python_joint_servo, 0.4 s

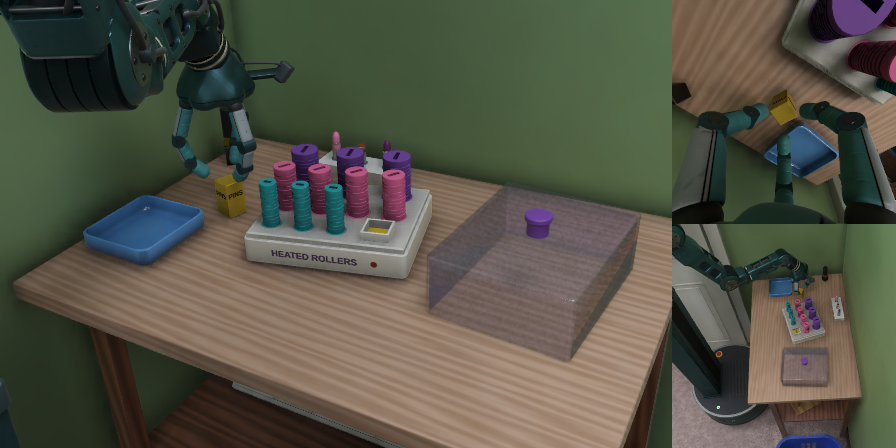R joints -22 18 75 -11 -54 -162, 521 161 876, 0 0 -100, -99 -14 0, 44, tips 0 -30 153, 26 15 153, -26 15 153. Torso joints 810. Camera -260 -420 1309, 77 41 -49, 44 -89 -5
arm.servo_j([-0.387, 0.309, 1.309, -0.196, -0.943, -2.829])
arm.gripper.move(0.044)
arm.move_thumb(0.000, -0.030, 0.153)
arm.move_index(0.026, 0.015, 0.153)
arm.move_middle(-0.026, 0.015, 0.153)
torso.move(0.810)

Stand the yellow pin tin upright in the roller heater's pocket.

arm.servo_j([-0.383, 0.322, 1.196, -0.203, -0.845, -2.818])
arm.move_middle(-0.026, 0.016, 0.153)
